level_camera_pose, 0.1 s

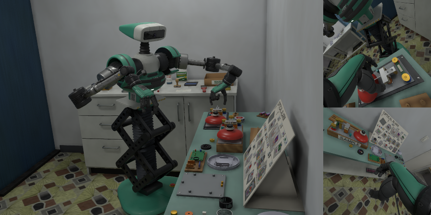R -93 455 1542, 0 100 0, 78 0 -62, 49, tips 15 14 124, 24 79 125, 6 79 125, -10 40 66, -21 39 60. L 304 548 1931, 2 100 2, 98 -1 -19, 41, tips 15 -9 125, 15 -85 126, 6 -43 74, -10 -40 66, -21 -39 59. Base. Camera 648, -2 28 96, 100 7 0
R477614636500600500578500438049t500500500i500500500m500500500r500500500l500500500 L576637733502600502598499481041t500500500i500500500m500500500r500500500l500500500 B500500500

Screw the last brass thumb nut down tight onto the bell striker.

R477614636500600500578500438050l499500499 L583632732501600502600499502040l499500500
